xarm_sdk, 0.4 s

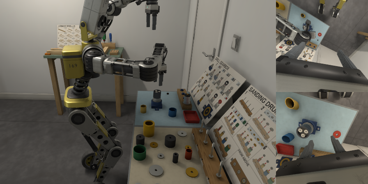R 426 -149 132, 0 0 -100, -19 98 0, 58. L 401 -47 452, 0 0 -100, 0 100 0, 110. Base. Camera 38 -1248 613, 21 88 -43, 97 -23 0
right.set_servo_cartesian([426.3, -148.7, 132.0, 180.0, -0.2, -169.3])
right.set_gripper_position(448)
left.set_servo_cartesian([401.2, -47.1, 452.2, -180.0, 0.1, -180.0])
left.set_gripper_position(850)
base.move(0.0, 0.0, 0.0)

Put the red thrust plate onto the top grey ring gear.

right.set_servo_cartesian([452.8, -69.5, 106.4, 179.8, 0.1, -155.8])
left.set_servo_cartesian([401.2, -47.0, 452.2, -179.9, 0.1, -180.0])
base.move(0.1, 0.0, 0.0)
